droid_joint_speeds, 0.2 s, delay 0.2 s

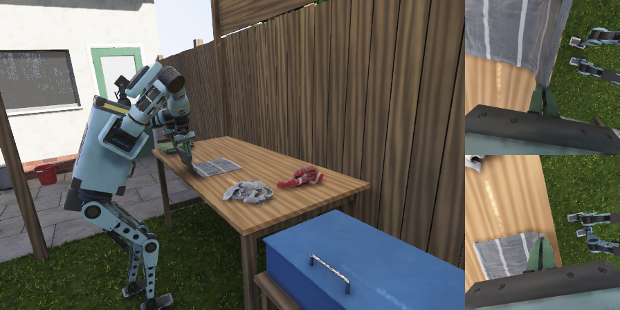R joints 165 17 -140 127 112 -52 172, 392 -155 370, 9 -17 -98, -100 1 -9, 4. L joints 103 33 -72 126 83 -105 0, 392 111 372, 9 0 -100, -100 1 -9, 4. Torso joints 420. Base. Camera -77 -1577 776, 45 85 -28, 87 -48 -6

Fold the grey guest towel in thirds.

[0.02, 0.00, 0.00, 0.03, 0.00, 0.01, 0.02, 0.96, 0.00, 0.00, 0.00, 0.03, 0.01, -0.01, 0.03, 0.97, 0.000, -0.002, 0.000, 0.00]
